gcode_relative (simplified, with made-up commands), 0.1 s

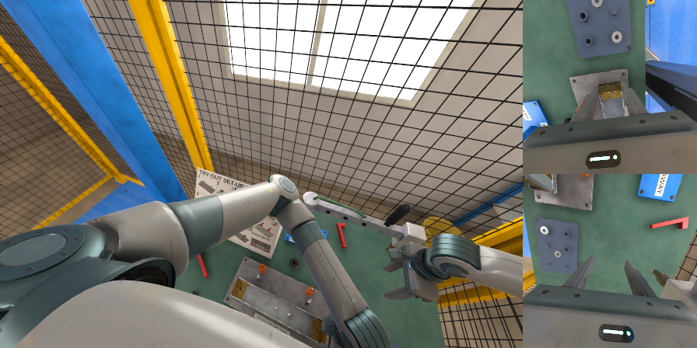R 407 -305 1012, 0 1 -100, 100 -1 0, 72. L 209 -153 946, 0 0 -100, -100 1 0, 53. Base. Camera 129 27 1668, 63 27 -73, 39 -92 0

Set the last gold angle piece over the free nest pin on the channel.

T2 G91 G1 X-0.3 Y0.0 Z-1.0 A0.0 B0.0 C0.0 S43.2
